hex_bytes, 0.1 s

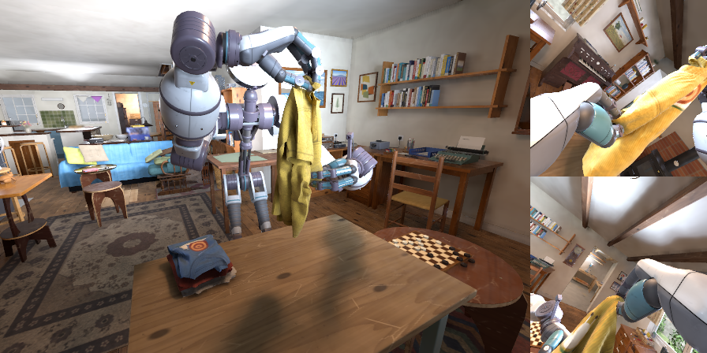R 98 -60 576, 72 67 17, 66 -74 15, 0, tips 20 53 152, 29 68 155, 6 68 154. L 133 181 632, -97 11 -23, -23 0 97, 0, tips 22 -55 150, 32 -70 154, 6 -68 152. Base. Camera 1308, 0 27 96, 100 2 0

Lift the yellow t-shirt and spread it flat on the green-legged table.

80E7FF8037FF7D5826FFF80080080080080080080080080080B80C7A27E77C681CFFF7FC7E97FD7FE80F7FA800800800800800800
